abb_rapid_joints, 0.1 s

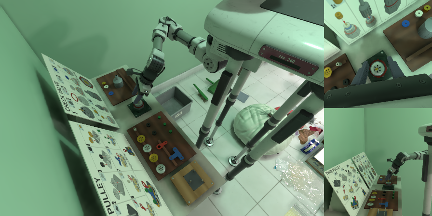R joints 11 93 -82 140 -112 84 75, 459 362 82, 29 44 -85, 83 -56 -1, 50. Torso joints 565. Base. Camera -26 678 744, 41 -44 -80, -74 -68 -1
MoveAbsJ [10.9,93.2,-81.8,140.4,-111.9,83.6,74.9], vmax, fine, tool0;
g_MoveTo 49.9;
Set_torso [564.6];
Set_base [0.0,0.0,0.0];

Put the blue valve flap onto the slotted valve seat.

MoveAbsJ [10.6,94.3,-81.1,134.5,-110.9,85.6,77.4], vmax, fine, tool0;
g_MoveTo 46.9;
